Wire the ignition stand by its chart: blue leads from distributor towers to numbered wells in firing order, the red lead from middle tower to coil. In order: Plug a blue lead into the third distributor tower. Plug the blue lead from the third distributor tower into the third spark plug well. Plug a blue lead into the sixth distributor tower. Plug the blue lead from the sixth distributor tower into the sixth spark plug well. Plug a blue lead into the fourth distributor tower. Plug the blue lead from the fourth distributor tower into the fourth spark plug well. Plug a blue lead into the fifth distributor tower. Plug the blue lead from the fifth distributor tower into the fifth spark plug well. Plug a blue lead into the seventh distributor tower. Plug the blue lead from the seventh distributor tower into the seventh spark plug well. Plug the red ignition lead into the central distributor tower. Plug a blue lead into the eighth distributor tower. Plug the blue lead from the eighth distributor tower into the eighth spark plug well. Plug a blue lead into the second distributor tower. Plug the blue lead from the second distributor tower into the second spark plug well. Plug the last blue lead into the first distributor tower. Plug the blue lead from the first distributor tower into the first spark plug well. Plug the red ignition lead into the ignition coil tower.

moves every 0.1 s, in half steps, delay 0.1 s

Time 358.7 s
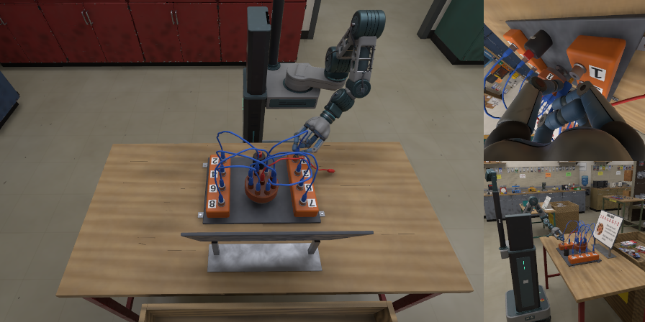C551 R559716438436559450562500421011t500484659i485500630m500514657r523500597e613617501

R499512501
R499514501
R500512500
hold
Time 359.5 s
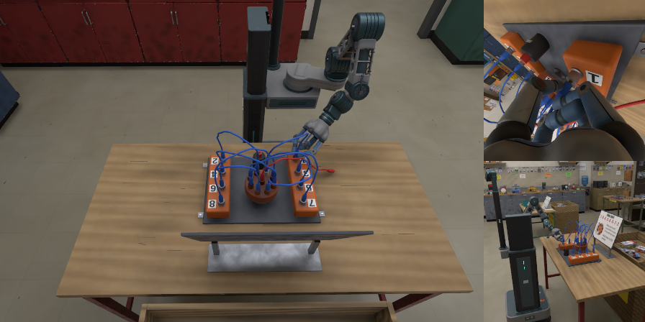C551 R559719438437561451562501421011t500484659i485500630m500514657r523500597e612618499

hold
R500506500
R500512500
R500518500
R499524501
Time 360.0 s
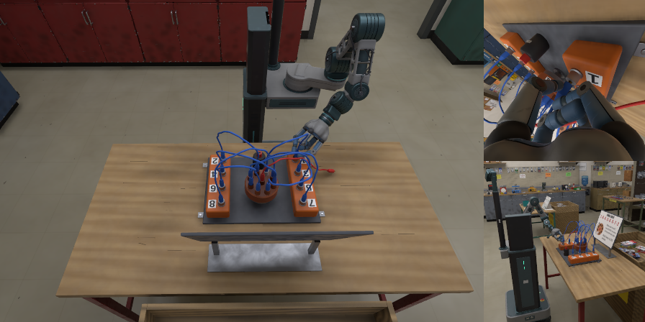C551 R559719438437560451562500421010t500484659i485500630m500514657r523500597e612619499

R500528500
R500526500
hold
R500516500
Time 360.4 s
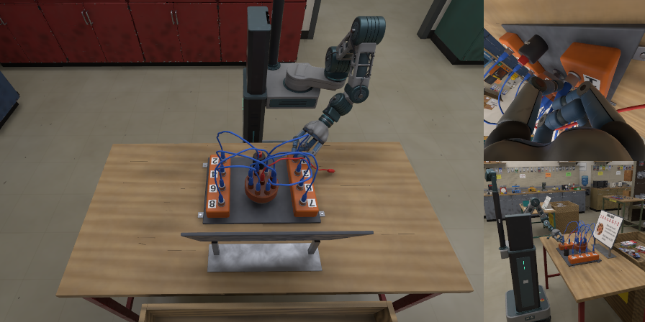C551 R559721438436559451562500421010t500485659i485500630m500514656r523500597e613621496

R497516500
R497516500
hold
hold
R497506500
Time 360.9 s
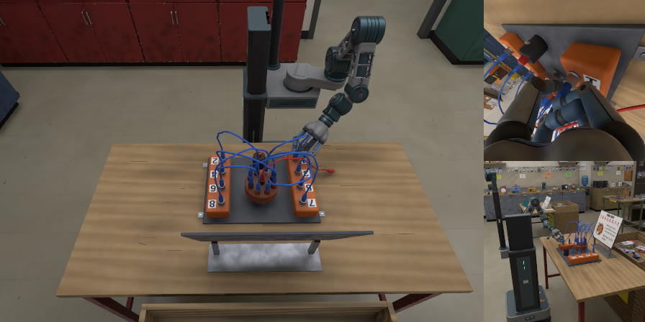C551 R559721438437559451562500421010t500485659i485500630m500514656r523500597e612620497

R497498500
R497496500
hold
R500498500
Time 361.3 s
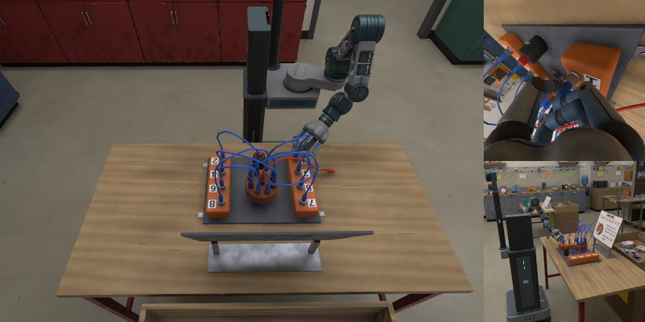C551 R559721438437561451562501421011t500485659i485500630m500515657r523500597e612620498

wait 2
Rt500490498m500504500
Rm500506500
Rt500490498m500507500
Rt500487499m500506500
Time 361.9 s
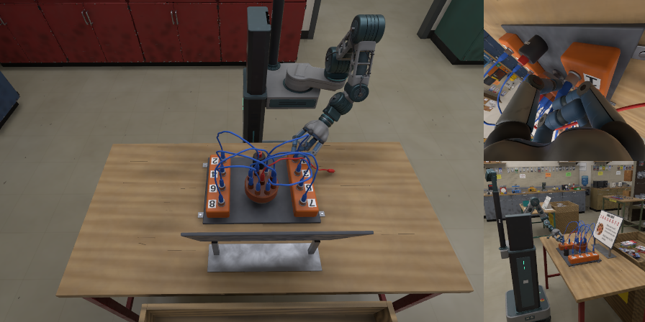C551 R559721438437561451562501421018t500479657i485500630m500517657r523500597e612619498

Rt500494500m500500501
Rt500499501m500498500
Rm500496500
Rt500503501m500498500
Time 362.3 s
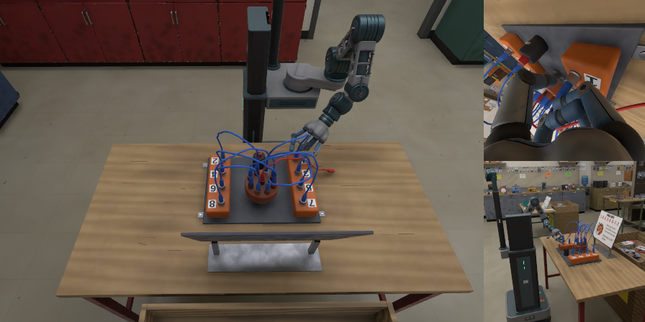C551 R559721438437561451562501421033t500469656i486500631m500521657r523500597e612619498

Rt500502500
hold
hold
R504498504
R513496510
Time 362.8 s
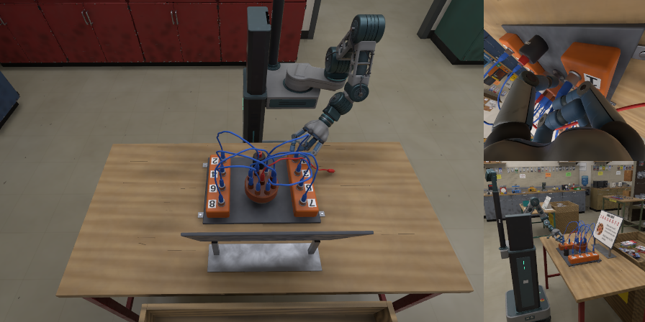C551 R559721438437561451562501421026t500473657i486500631m500518657r523500597e612619498

R523492520
R533492521501500496500
R550502504510506484500
R563514484518512470500
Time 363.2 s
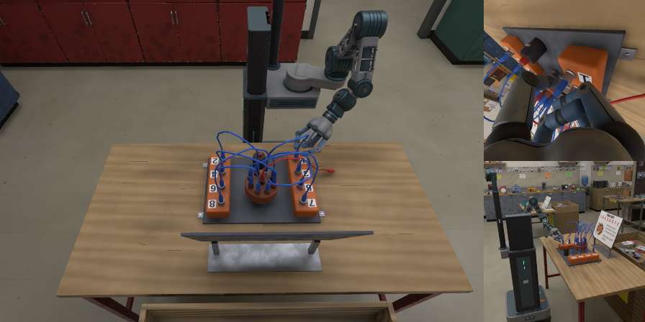C551 R564719442438563452561500421026t500473657i485500630m500518657r523500597e615618502

R565518471529516456500
R561516473536520446500
R559516471539522440500
R562518468538524439500
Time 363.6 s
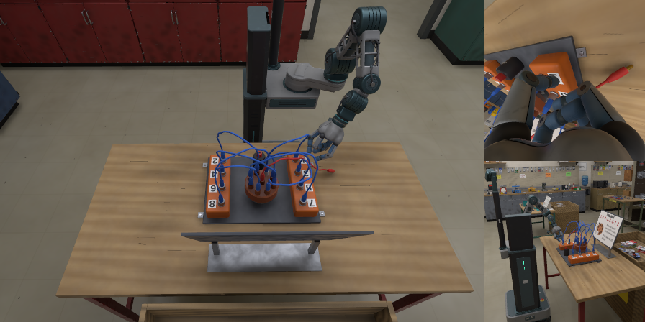C551 R576723438454584471552498414026t500473657i485500630m500518657r523500597e613615502

R556520466538524439500
R549522467535522442500
R545526466529516453500
R542528468522510466500
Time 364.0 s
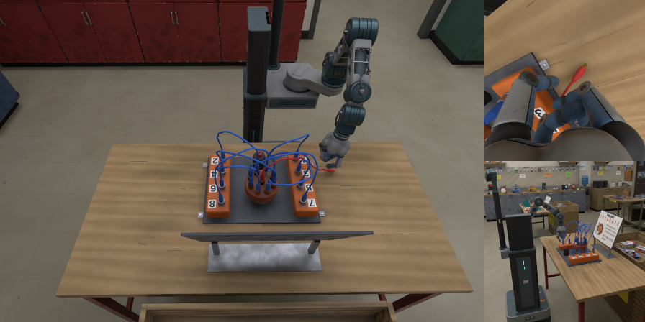C551 R589727432491600499536503407026t500473657i485500630m500518657r523500597e603618489

R528520480514506480500
R510508493
hold
hold
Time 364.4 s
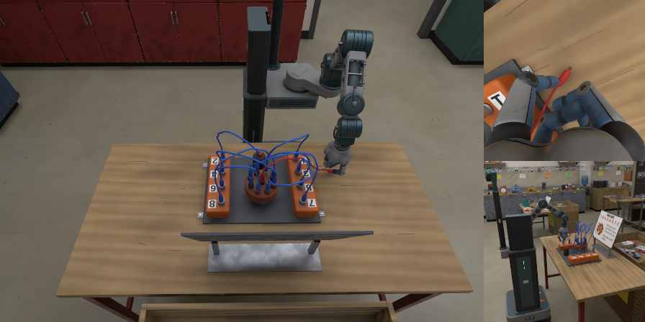C551 R596731428507599510532508405026t500473657i485500630m500518657r523500597e598624479

hold
hold
R506522503500496500500
R510542507499494501500
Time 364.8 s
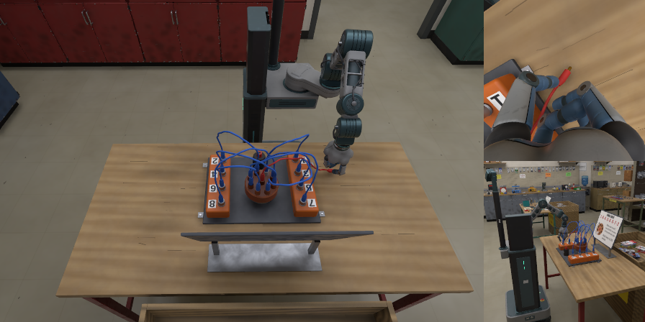C551 R596732428507599510532507406026t500473657i485500630m500518657r523500597e598624479

R513544510
R511532511500498500500
R507524507
R503518503
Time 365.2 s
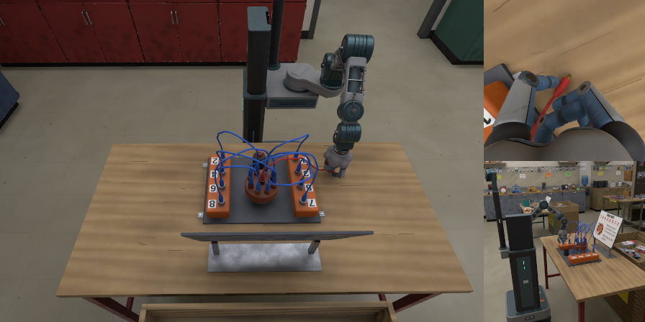C551 R598740430506599510535508407026t500473657i485500630m500518657r523500597e599626476

hold
R500502500
hold
hold
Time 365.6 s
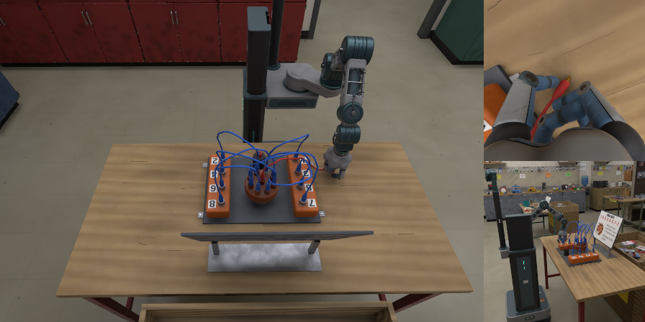C551 R598742430506599510535507407026t500473657i485500630m500518657r523500597e599627475

hold
Rt500503500m500497500
Rt500513500m500484492
Rt500515499
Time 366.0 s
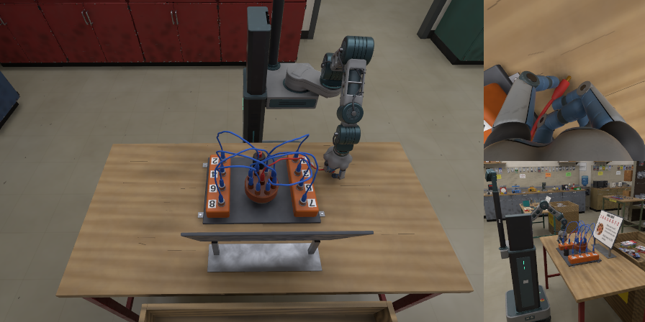C551 R598742430506599510535507407023t500475657i485500630m500517657r523500597e599627475

Rt500514498m500484491
Rt500518495i497500496m500485491
Rt500519493i497500497
hold
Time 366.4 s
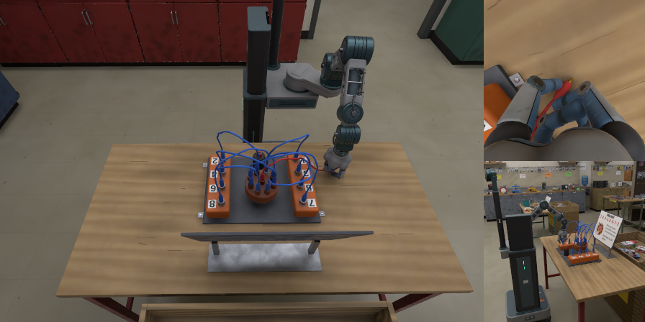C551 R598742430506599510535507407011t500481660i485500630m500511654r523500597e599627475

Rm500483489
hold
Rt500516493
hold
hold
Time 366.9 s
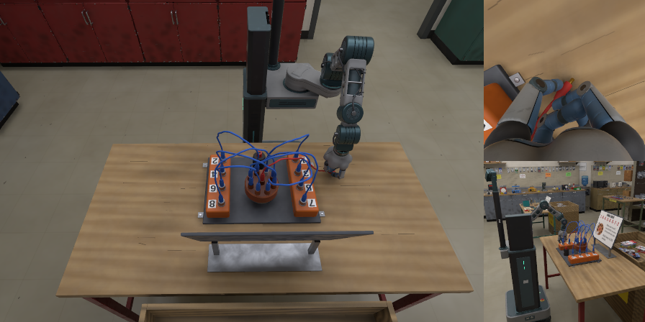C551 R598742430506599510535507407010t500483660i485500630m500513655r523500597e599627475

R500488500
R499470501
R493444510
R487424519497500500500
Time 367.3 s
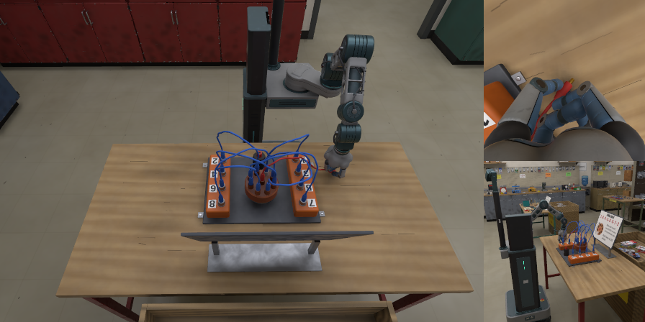C551 R598740429506599510535507407010t500484660i485500630m500513655r523500597e599626477

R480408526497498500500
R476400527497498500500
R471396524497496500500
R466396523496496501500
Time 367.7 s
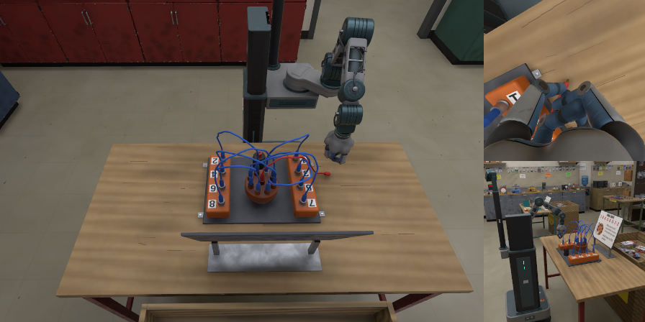C551 R595720434506600507536505407000t500492657i485500630m500505650r523500597e599616489

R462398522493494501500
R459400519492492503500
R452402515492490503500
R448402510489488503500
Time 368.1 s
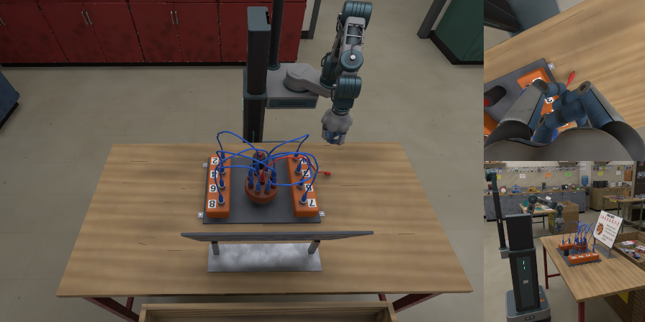C551 R587699439505600502540500408000t500492657i485500630m500505650r523500597e600610504

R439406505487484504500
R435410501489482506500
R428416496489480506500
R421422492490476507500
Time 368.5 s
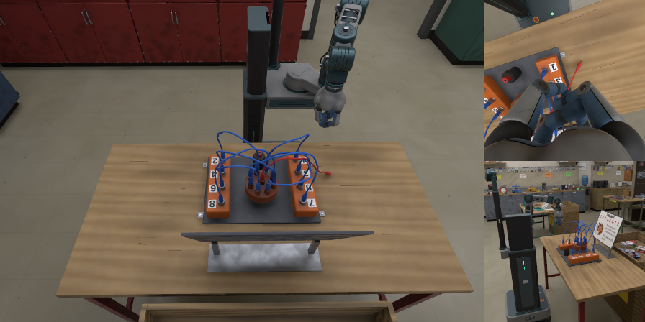C551 R575679440502600493550493414000t500492657i485500630m500505650r523500597e599607512

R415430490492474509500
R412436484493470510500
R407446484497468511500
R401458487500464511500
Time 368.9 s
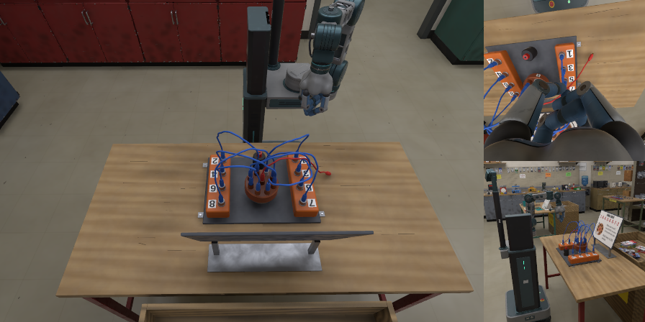C551 R558663438498599486566491425000t500492657i485500630m500505650r523500597e593607510

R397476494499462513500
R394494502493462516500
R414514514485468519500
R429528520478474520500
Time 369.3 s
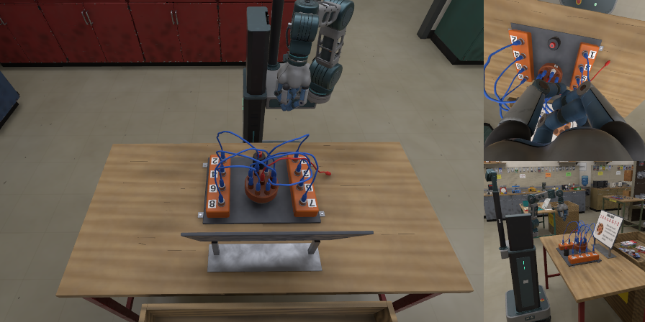C551 R537658437492598483584497445000t500492657i485500630m500505650r523500597e583608504

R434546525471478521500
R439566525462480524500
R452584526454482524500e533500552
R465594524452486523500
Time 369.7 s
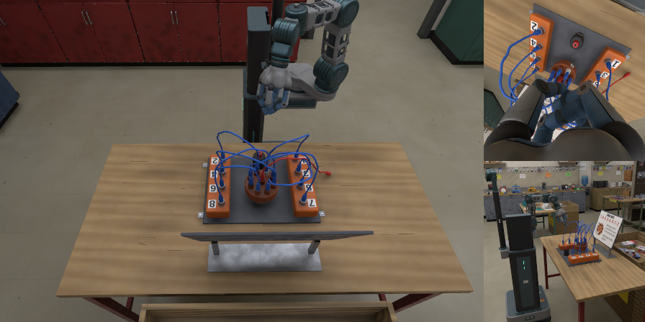C551 R523667441484591462592500461000t500492657i485500630m500505650r523500597e589608510

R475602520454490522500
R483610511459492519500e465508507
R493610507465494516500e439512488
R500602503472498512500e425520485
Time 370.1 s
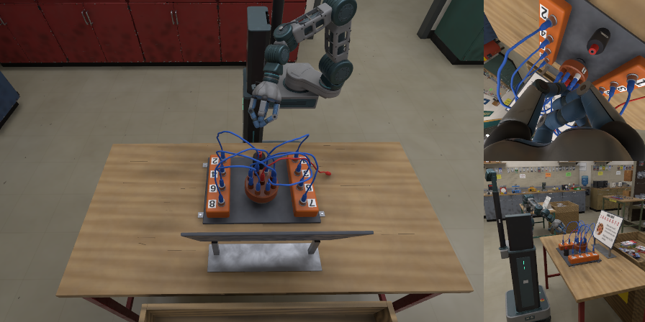C551 R517688444476571433595503470000t500492657i485500630m500505650r523500597e587609516

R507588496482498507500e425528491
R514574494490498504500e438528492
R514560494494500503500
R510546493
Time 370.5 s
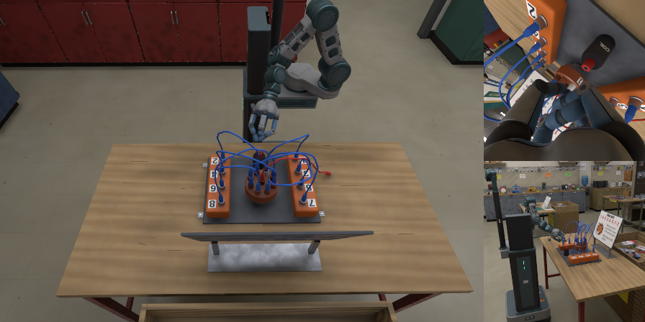C551 R518706443474559424596506472000t500492657i485500630m500505650r523500597e572614514

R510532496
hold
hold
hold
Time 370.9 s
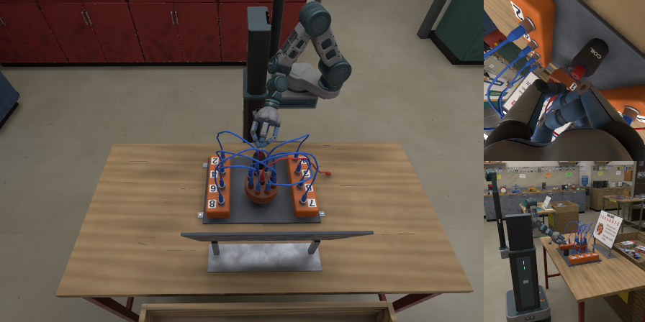C551 R520713442473558423596506471000t500492657i485500630m500505650r523500597e567617512

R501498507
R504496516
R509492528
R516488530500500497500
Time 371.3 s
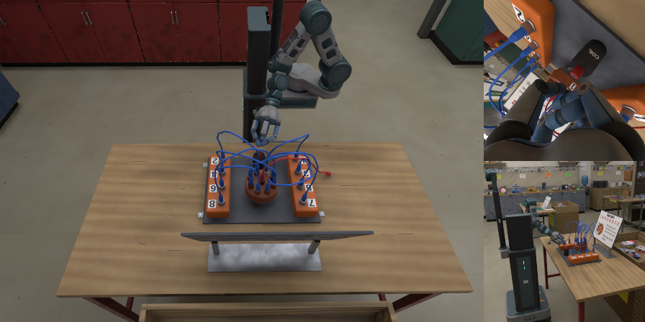C551 R520712444473558423596506471000t500492657i485500630m500505650r523500597e568617513

R535482504508500491500
R559480477518502484500
R576482474529506476500
R585484491538512470500
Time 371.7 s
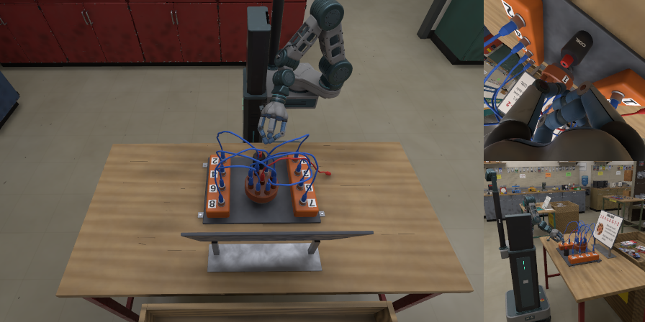C551 R530709444477566428595500470000t500492657i485500630m500505650r523500597e578612514

R588490505541520470500
R591496508538526473500
R595504503531530480500
R598514498527534487500
